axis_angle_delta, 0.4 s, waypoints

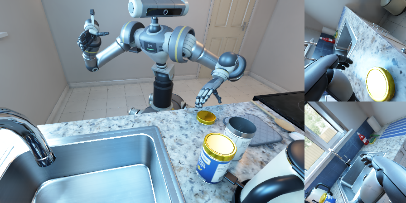R 550 -74 1202, 8 99 -12, 98 -10 -17, 81, tips 13 -31 89, 18 110 89, 3 110 91, -11 111 88, -26 105 71. L 432 436 984, 28 32 -90, -81 59 -4, 81, tips 13 19 99, 18 -98 99, 3 -99 100, -11 -99 97, -23 -97 79. Camera 1014 513 1343, -71 -44 -55, -54 84 2

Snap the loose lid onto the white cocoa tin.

right position: 0.0 0.0 0.0; thumb: -0.1 0.0 0.0; index: 0.0 0.0 0.0; middle: 0.0 0.0 0.0; ring: 0.0 0.0 0.0; little: 0.0 0.0 -0.1
left position: 0.3 0.2 -1.6; rotation: -0.78 0.58 0.23 0.3; thumb: 0.0 -0.5 0.2; index: 0.0 0.1 0.1; middle: 0.0 0.1 0.0; ring: 0.0 0.3 0.2; little: 0.0 0.3 0.2
